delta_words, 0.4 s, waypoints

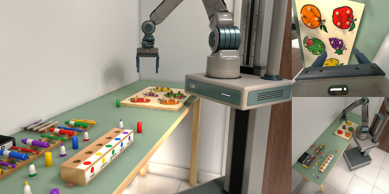R 10 217 1482, -1 100 0, -99 -1 11, 90. Base. Camera 369, 0 24 97, 100 -1 0

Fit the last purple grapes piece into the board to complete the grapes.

done
